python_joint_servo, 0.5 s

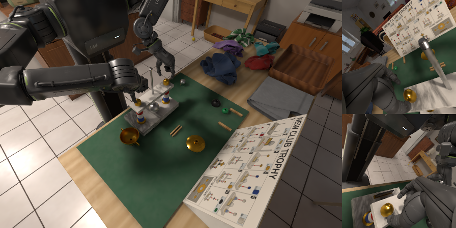R joints 97 43 -101 107 128 -68 -71, 403 -82 213, 0 0 -100, -58 81 0, 25, tips 12 13 104, 12 66 106, 5 36 62, -8 33 56, -18 33 50. L joints 134 15 -132 136 73 -68 140, 402 85 213, 0 0 -100, -92 -38 0, 26, tips 12 -12 104, 12 -66 106, 6 -36 62, -8 -34 55, -18 -33 50. Torso joints 743. Base. Camera 777 -321 657, -39 47 -79, 74 67 3
right.servo_j([1.689, 0.752, -1.756, 1.874, 2.232, -1.181, -1.243])
right.gripper.move(0.025)
right.move_thumb(0.012, 0.013, 0.104)
right.move_index(0.012, 0.066, 0.106)
right.move_middle(0.005, 0.036, 0.062)
right.move_ring(-0.008, 0.033, 0.056)
right.move_little(-0.018, 0.033, 0.050)
left.servo_j([2.331, 0.258, -2.312, 2.371, 1.273, -1.184, 2.444])
left.gripper.move(0.026)
left.move_thumb(0.012, -0.012, 0.104)
left.move_index(0.012, -0.066, 0.106)
left.move_middle(0.006, -0.036, 0.062)
left.move_ring(-0.008, -0.034, 0.055)
left.move_little(-0.018, -0.033, 0.050)
torso.move(0.743)
base.move(0.000, 0.000, 0.000)

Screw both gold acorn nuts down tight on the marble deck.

right.servo_j([1.651, 0.749, -1.782, 1.871, 2.199, -1.144, -1.265])
right.move_index(0.012, 0.066, 0.105)
right.move_ring(-0.009, 0.033, 0.055)
right.move_little(-0.017, 0.033, 0.050)
left.servo_j([2.267, 0.226, -2.347, 2.363, 1.196, -1.185, 2.509])
torso.move(0.768)
